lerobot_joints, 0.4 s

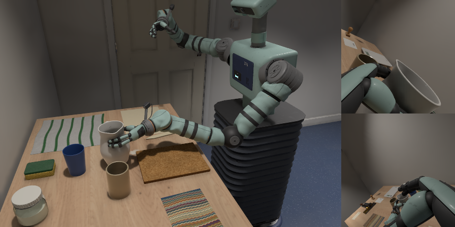R joints 63 76 -19 113 134 -56 80, 437 -124 428, -24 92 -32, 97 26 0, 81, tips 13 -10 103, 18 89 104, 3 90 105. L joints 42 6 -7 77 -34 -54 154, 715 194 129, 95 -29 -14, -29 -96 0, 81, tips 11 10 103, 17 -86 105, 3 -88 105. Torso joints 264. Camera 731 1022 624, -24 -86 -45, -96 27 0
{"right_j1.pos": 63.5, "right_j2.pos": 75.9, "right_j3.pos": -19.3, "right_j4.pos": 113.4, "right_j5.pos": 133.9, "right_j6.pos": -55.7, "right_j7.pos": 80.0, "right_grip.pos": 100, "right_thumb_x.pos": 12.6, "right_thumb_y.pos": -10.3, "right_thumb_z.pos": 103.3, "right_index_x.pos": 17.8, "right_index_y.pos": 89.0, "right_index_z.pos": 104.3, "right_middle_x.pos": 3.4, "right_middle_y.pos": 89.6, "right_middle_z.pos": 105.3, "left_j1.pos": 41.8, "left_j2.pos": 5.5, "left_j3.pos": -6.9, "left_j4.pos": 77.2, "left_j5.pos": -33.5, "left_j6.pos": -53.9, "left_j7.pos": 154.4, "left_grip.pos": 100, "left_thumb_x.pos": 10.5, "left_thumb_y.pos": 10.3, "left_thumb_z.pos": 102.9, "left_index_x.pos": 17.1, "left_index_y.pos": -85.7, "left_index_z.pos": 105.0, "left_middle_x.pos": 2.6, "left_middle_y.pos": -87.9, "left_middle_z.pos": 105.1, "t1.pos": 264.2}

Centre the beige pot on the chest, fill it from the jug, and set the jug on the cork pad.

{"right_j1.pos": 63.4, "right_j2.pos": 76.0, "right_j3.pos": -19.2, "right_j4.pos": 113.5, "right_j5.pos": 133.9, "right_j6.pos": -55.7, "right_j7.pos": 80.0, "right_grip.pos": 100, "right_thumb_x.pos": 12.6, "right_thumb_y.pos": -10.3, "right_thumb_z.pos": 103.3, "right_index_x.pos": 17.8, "right_index_y.pos": 89.0, "right_index_z.pos": 104.3, "right_middle_x.pos": 3.4, "right_middle_y.pos": 89.6, "right_middle_z.pos": 105.3, "left_j1.pos": 42.3, "left_j2.pos": 5.4, "left_j3.pos": -6.2, "left_j4.pos": 78.7, "left_j5.pos": -31.6, "left_j6.pos": -55.1, "left_j7.pos": 152.2, "left_grip.pos": 86, "left_thumb_x.pos": 13.9, "left_thumb_y.pos": -34.1, "left_thumb_z.pos": 104.2, "left_index_x.pos": 16.7, "left_index_y.pos": -57.8, "left_index_z.pos": 107.3, "left_middle_x.pos": 3.4, "left_middle_y.pos": -64.9, "left_middle_z.pos": 104.2, "t1.pos": 264.3}
